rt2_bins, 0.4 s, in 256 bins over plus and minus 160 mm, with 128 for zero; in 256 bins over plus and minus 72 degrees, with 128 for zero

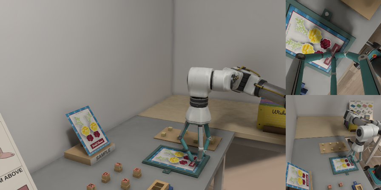R 543 49 21, 1 0 -100, -100 -9 -1, 9, tips 0 -13 198, 8 6 197, -8 6 197. Base. Camera 244 818 464, 55 -80 -24, -83 -56 -1

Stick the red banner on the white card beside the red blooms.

0 128 128 128 128 128 128 255 128 128 128 128 128 128 128 128 128 128 128 128
